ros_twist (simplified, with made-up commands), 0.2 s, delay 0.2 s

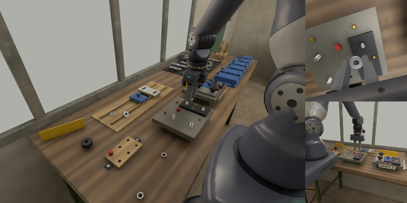R 340 -184 114, 1 1 -100, -2 -100 -1, 25. Base. Camera 157 352 438, 48 -69 -54, -81 -58 2

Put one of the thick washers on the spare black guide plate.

twist: {linear: {x: -0.073, y: -0.023, z: -0.051}, angular: {x: 0.00, y: 0.00, z: 0.00}}
gripper: {position: 0.001}
cmd_vel: {linear: {x: 0.000, y: 0.000}, angular: {z: 0.00}}
